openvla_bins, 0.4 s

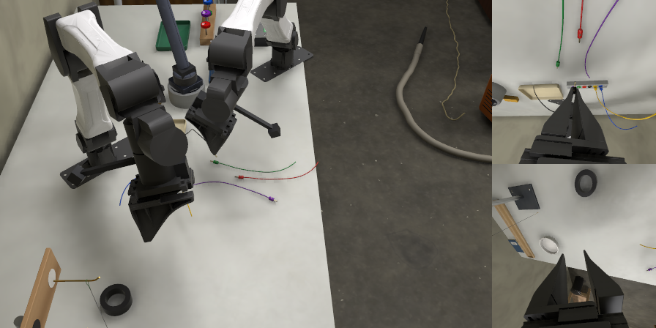R -164 110 877, 19 89 43, -7 -42 90, 34. L -67 -34 1177, -44 60 67, -25 63 -74, 6. Camera 1701, -2 -70 -72

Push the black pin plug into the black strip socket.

128 128 128 128 128 128 114 98 152 116 143 84 154 0
